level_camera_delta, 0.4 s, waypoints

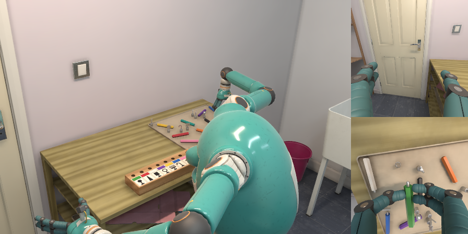R 287 894 1857, -5 100 -6, -83 -8 -56, 10, tips 0 -15 128, 12 12 130, -12 12 130. L -334 772 871, -74 5 67, 67 6 74, 126, tips 0 75 145, 12 -74 147, -12 -74 147. Base. Camera 977, 1 45 89, 100 -3 0

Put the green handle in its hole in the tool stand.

R429475411459500528490t500513492i500489495m500489495 L500500500
